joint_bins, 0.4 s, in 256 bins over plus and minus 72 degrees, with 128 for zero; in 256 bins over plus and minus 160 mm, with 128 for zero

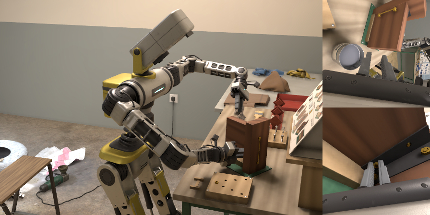R joints 60 7 -108 87 -45 -42 -132, 455 181 889, 64 76 -11, 37 -18 91, 12. L joints 98 102 -104 97 138 -78 -24, 336 405 1007, 21 -74 -64, -29 -67 68, 24. Torso joints 426. Base. Camera 880 -1400 1667, -45 83 -33, 88 47 0

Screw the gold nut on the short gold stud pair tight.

126 135 144 131 161 157 160 19 128 128 128 128 128 128 128 56 128 128 128 128
